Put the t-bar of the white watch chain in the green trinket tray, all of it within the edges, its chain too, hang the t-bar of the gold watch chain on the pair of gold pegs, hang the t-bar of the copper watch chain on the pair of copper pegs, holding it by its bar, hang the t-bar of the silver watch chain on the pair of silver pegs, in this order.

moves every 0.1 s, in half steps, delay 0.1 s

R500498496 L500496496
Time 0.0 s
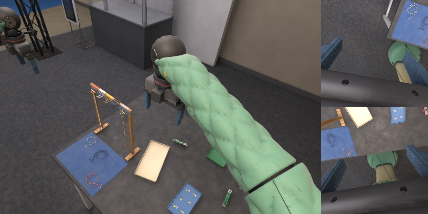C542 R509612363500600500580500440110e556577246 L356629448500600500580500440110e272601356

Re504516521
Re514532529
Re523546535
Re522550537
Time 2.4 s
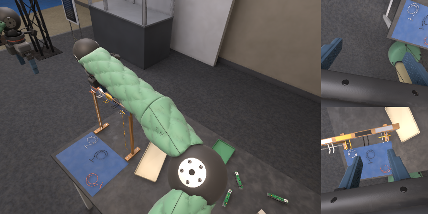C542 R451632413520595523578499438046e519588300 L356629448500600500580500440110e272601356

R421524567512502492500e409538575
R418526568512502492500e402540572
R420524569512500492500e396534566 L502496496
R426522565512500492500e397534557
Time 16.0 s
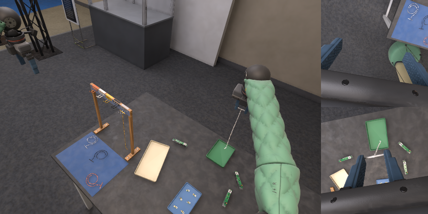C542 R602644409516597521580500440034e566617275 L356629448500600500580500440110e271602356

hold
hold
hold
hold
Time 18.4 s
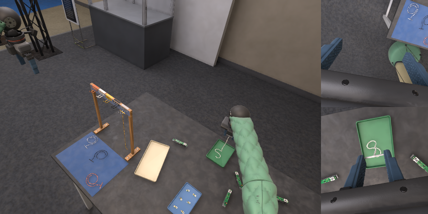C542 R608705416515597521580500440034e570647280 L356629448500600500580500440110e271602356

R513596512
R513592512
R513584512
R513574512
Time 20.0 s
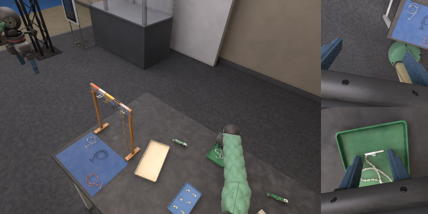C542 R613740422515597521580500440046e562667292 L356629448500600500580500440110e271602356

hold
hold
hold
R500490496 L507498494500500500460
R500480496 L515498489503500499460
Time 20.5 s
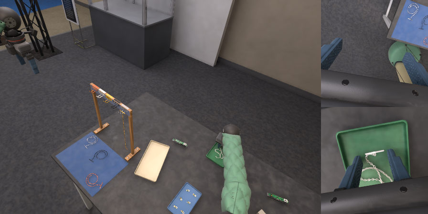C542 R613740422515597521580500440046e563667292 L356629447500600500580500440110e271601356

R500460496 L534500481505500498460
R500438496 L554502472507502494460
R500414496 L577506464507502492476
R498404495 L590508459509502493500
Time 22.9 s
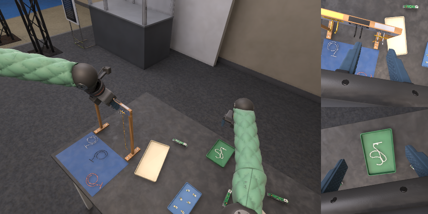C542 R613695423516597520580500440105e562643290 L460643406529589536577500436046e320572368

Le521512522
hold
hold
hold
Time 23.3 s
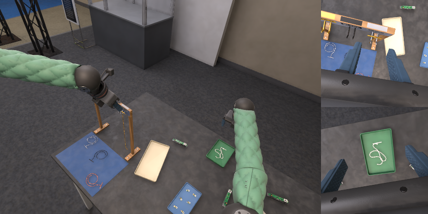C542 R613695422516597521580500440105e562643290 L462643405530589536577500436046e320573369

hold
hold
L500494496
L500492494
hold
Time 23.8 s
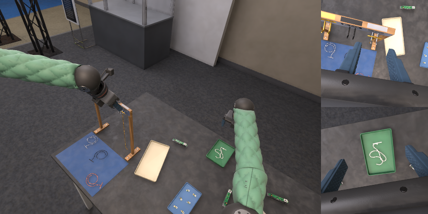C542 R613695422515597521580500440105e563643290 L462643405530588536577500436046e320573369

hold
hold
L502502496
L504510500
L509526506
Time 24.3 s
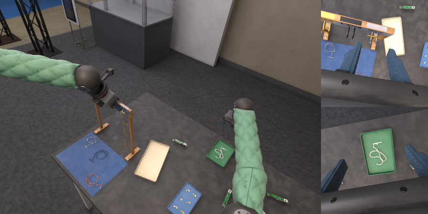C542 R613695422515597521580500440105e562643290 L462644405530588536577500436046e321573370

L513540512
L516548515e535534542
L516544515e530550553
L512536513e528542544
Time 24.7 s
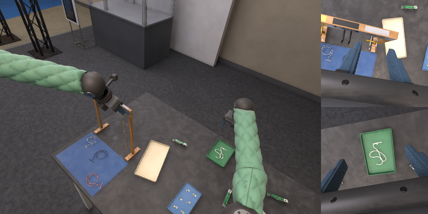C542 R613695422515597521580500440105e562644290 L465654408530589536577500436046e324579376

L510524508503500499494
L506512502
L503506497
hold
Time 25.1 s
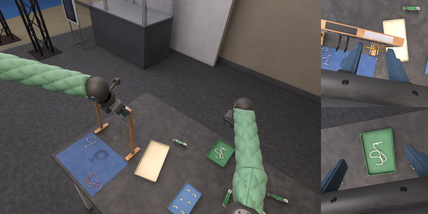C542 R613695422516597521580500440105e563643290 L466658410530588537577501436040e326580378

hold
hold
L501496498500500500490
hold
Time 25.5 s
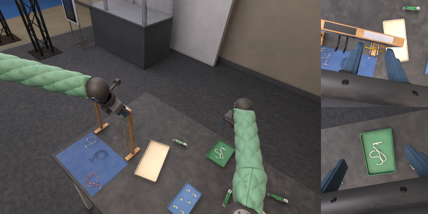C542 R613695422515597521580500440105e562643290 L466658410530588536577500436034e326581378

hold
hold
L500496496500500500495
hold
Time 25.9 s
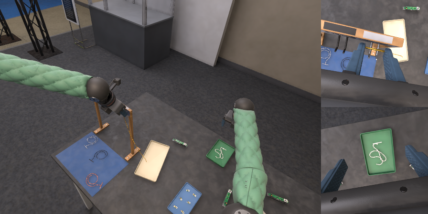C542 R613695422515597521580500440105e563643290 L466658410530588536577500436034e326581378

hold
L500492496
L498486495
L490476487
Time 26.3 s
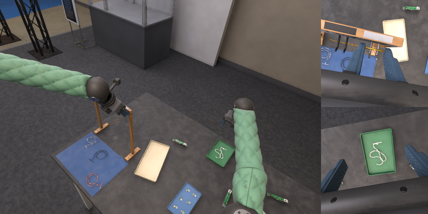C542 R613695422515597521580500440105e563643290 L466657410530588536577500436034e326580377

L480470479
L465476469
L453484468
L441494491
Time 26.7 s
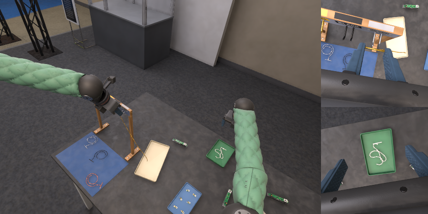C542 R613695422515597521580500440105e563643290 L459653405530588537577500436034e318580374

L438498520e451540510
L439502540
L444502548
L452500543
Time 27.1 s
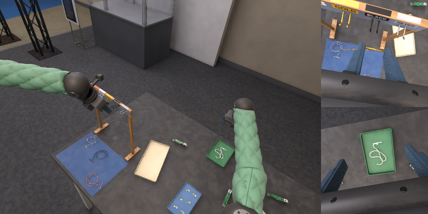C542 R613695423516597521580500440105e562644290 L447654412530588536577500436034e305589374

L460498535
L468498526
L475498518
L485496511
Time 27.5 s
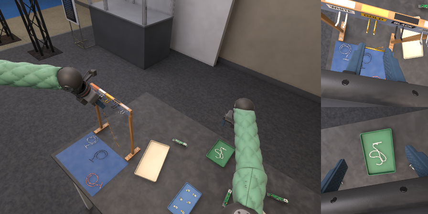C542 R613695422516597521580500440105e563643290 L440654418530588536577500436034e299594374

L491496505
hold
hold
hold
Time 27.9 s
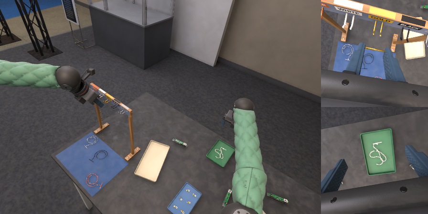C542 R613695422515597521580500440105e563644290 L438654420530588536577500436034e298594374

L502496501
L507498505
L514500512
L520500519e539498522
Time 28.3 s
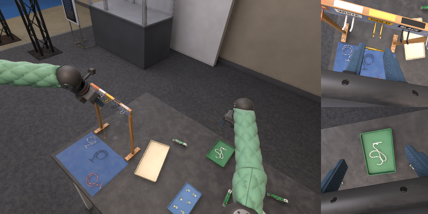C542 R613695422516597521580500440105e562644290 L440654421530588536577500436034e299594374

L523502522
L521506522
L517510516
L511512511
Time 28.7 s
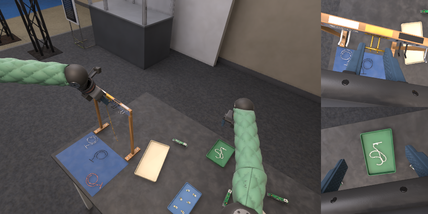C542 R613695423515597521580500440105e563643290 L444656426530588536577500436034e304593377

L505508504
L503504499500500500512
hold
L502498496
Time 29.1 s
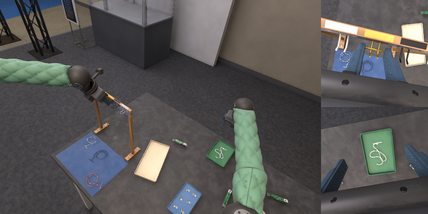C542 R613695422516597521580500440105e563643290 L445658427530588536577500436043e305593378

hold
hold
hold
hold
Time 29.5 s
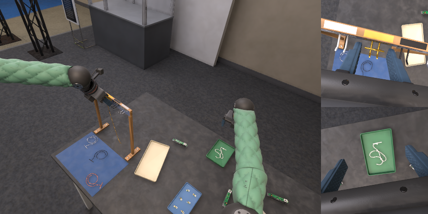C542 R613695422515597521580500440105e563643290 L445658427530588536577500436046e305593378

hold
hold
hold
hold
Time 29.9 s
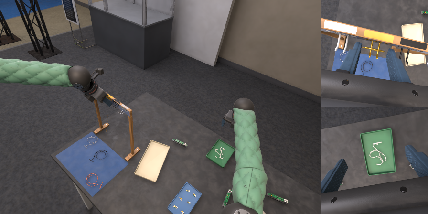C542 R613695422515597521580500440105e563643290 L445658427530588536577500436046e305593378

hold
hold
hold
hold
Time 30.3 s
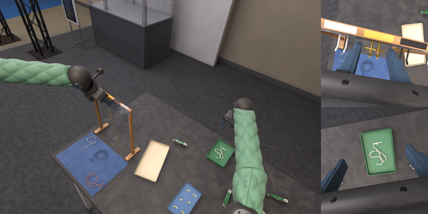C542 R613695422515597521580500440105e563643290 L445658427530588536577500436046e305593378

L498490495
L496482490
L486464477
L475452462500502500500
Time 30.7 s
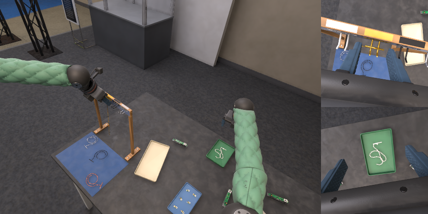C542 R613695423515597521580500440105e563643290 L444655426530588536577500436046e304593376

L461464437500510506500
L453490414499516513497e470512490
L452516405498524516500
L459536404496528520500
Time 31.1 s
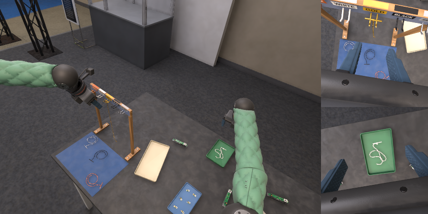C542 R613695422516597521580500440105e563643290 L435652410528590533569505428043e294595372

L470554408495530522500
L481568413496530520500
L493580422494532519500e527510524
L503590430494532519500e541506532
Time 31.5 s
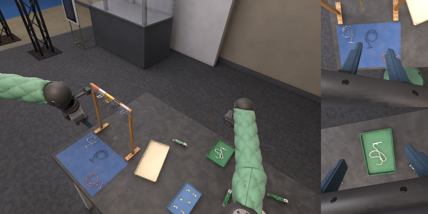C542 R613695422515597521580500440105e562644290 L431666393521595525550511414043e294597373

L511592442495532517500
L514596445493532517500
L517596448491532516500
L517596448492532514500e582504544
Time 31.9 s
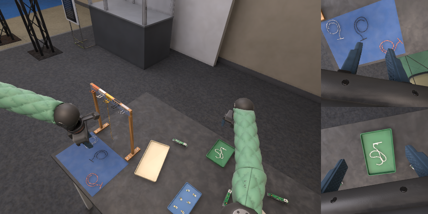C542 R613695422515597521580500440105e562644290 L433687382514598517528512405043e305596379

L517594448492532514500e584510547
L517598448492534514500e590514549
L518598449491534511500e598516546
L518592451492530510500e594522545
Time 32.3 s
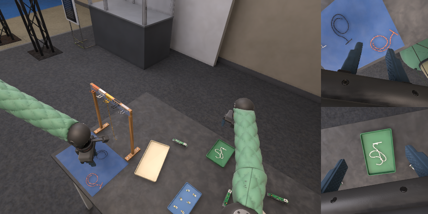C542 R613695422515597521580500440105e562644290 L438710371506600507501507400043e321598388

L515586452492530510500e593526542
L513574458492526510500e584528538
L510562465493522508500
L508544475494516504500
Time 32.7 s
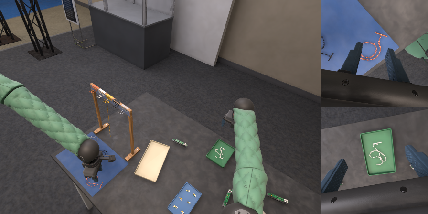C542 R613695422515597521580500440105e563643290 L440724364501600502484502401043e337602395

L505526483497510501500
L502512490
L502502494500502500500
hold
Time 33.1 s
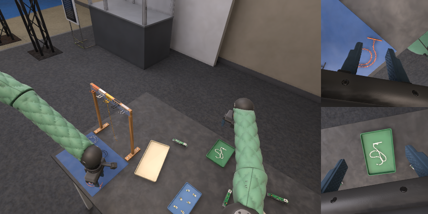C542 R613695422516597521580500440105e563643290 L441728361500600500479500402043e341603396

hold
hold
hold
hold
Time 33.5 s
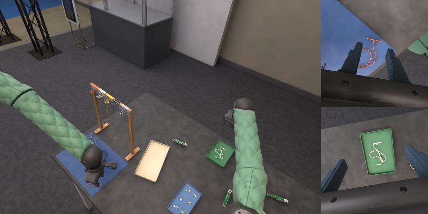C542 R613695422515597521580500440105e563643290 L441728361500600500479500402043e341604396

hold
L500498500
hold
L499498497
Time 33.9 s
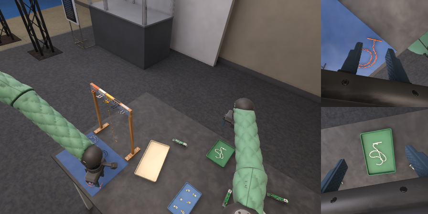C542 R613695422515597521580500440105e563643290 L441729362500600500479500402043e341604396

hold
hold
L501500498
L501506498
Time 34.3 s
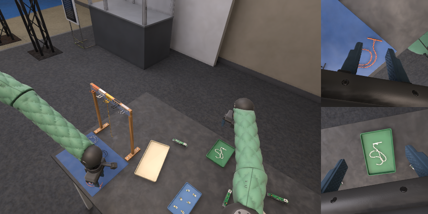C542 R613695422515597521580500440105e563643290 L441729362500600500479500402043e341604396

L500520496500502500500
L500536496500506500500
L499542497500506500500
L501542498500504500500e529534518
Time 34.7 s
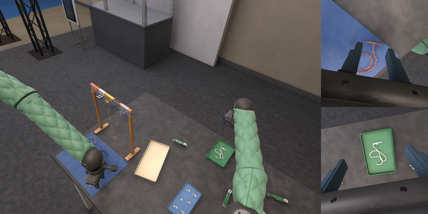C542 R613695422515597521580500440105e563643290 L441736362500600500476500403043e345607398

L501532498e526532515
L500522496
L500510496
L500506496
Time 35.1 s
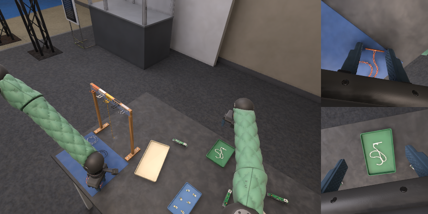C542 R613695422516597521580500440105e563643290 L441741361500600500476500403043e347610400

hold
hold
L499500497500500500487
hold
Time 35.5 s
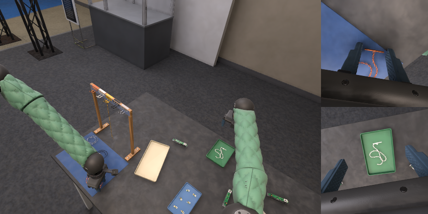C542 R613695422515597521580500440105e562643290 L441741361500600500476500403043e347610400

hold
hold
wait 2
L501496498500500500494
L501488498
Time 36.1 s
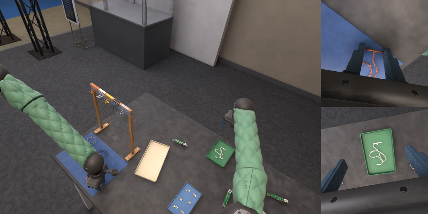C542 R613695422515597521580500440105e563643290 L441741361500600500476500403034e347610400

L499468497
L496448498
L491428501503496499500
L488414504503490497500e453472477
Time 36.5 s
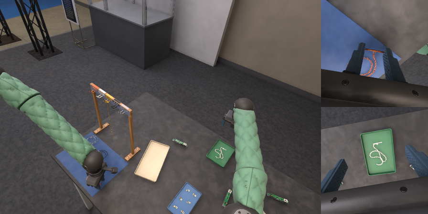C542 R613695422515597521580500440105e563643290 L440734362501600500476500403033e341605397

L485400505506482496500e440470473
L484392507507478494500e433468469
L482390508507476492500e433468462
L483390506507474492500e433472462
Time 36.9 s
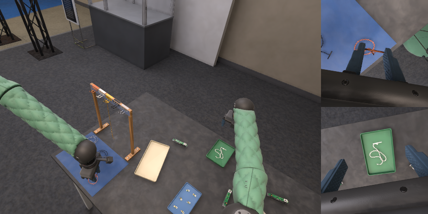C542 R613695422515597521580500440105e563643290 L437714364504600505489505401033e325597389

L483390506507474492500e437478464
L484390507507474492500e439480464
L482392508506474491500
L482392508506474491500
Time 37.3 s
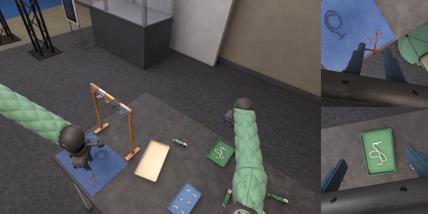C542 R613695422515597521580500440105e562644290 L432689366510599512511511401033e309593379

L481392514506474490500
L482394523506474490500e447500470
L481402542505476489500
L480416559505476489500
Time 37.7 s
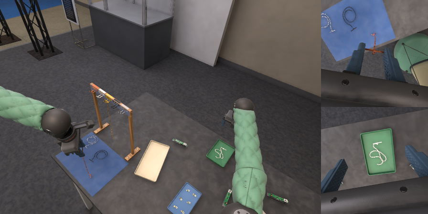C542 R613695422515597521580500440105e562644290 L429669370514597517527513405033e296593371

L480434576505476489500
L481450589505474487500
L484470597505474487500e481534510
L486480604505476487500
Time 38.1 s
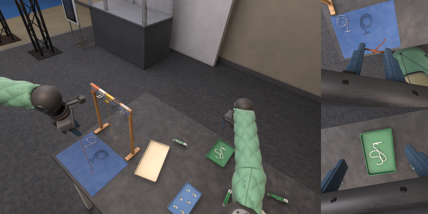C542 R613695422515597521580500440105e562644290 L425657387520595523545512412033e287599369

L486488604505476487500
L485490606503474486500
L485490600503476486500
L486490598503478486500
